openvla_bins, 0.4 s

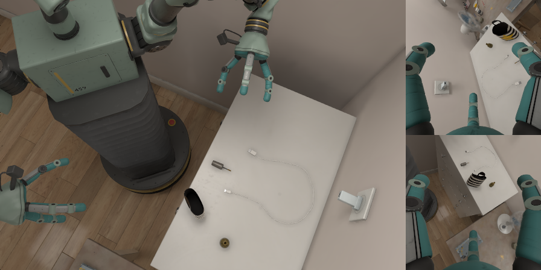R -314 141 727, 76 1 65, 23 93 -28, 142, tips 0 -82 147, 71 41 147, -71 41 147. L 107 -114 825, -19 98 9, -78 -21 58, 132, tips 0 74 147, 64 -37 147, -64 -37 147. Camera 1111, -1 -32 -95

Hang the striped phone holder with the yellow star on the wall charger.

128 128 128 128 128 128 255 128 128 128 128 128 128 128 128 128 119 166 148 122 175 163 237 128 128 128 128 128 128 128 128 128
